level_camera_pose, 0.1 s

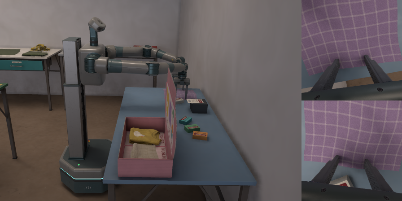R 270 739 2107, 0 100 0, 100 0 -4, 73. L 274 739 2345, 0 100 0, -100 0 4, 72. Base. Camera 752, 1 34 94, 100 -3 0
R567685777500600500600500496073 L569685836500600500400500504072 B500500500

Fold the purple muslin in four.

R567686777500600500600500495070 L569686836500600500400500504072
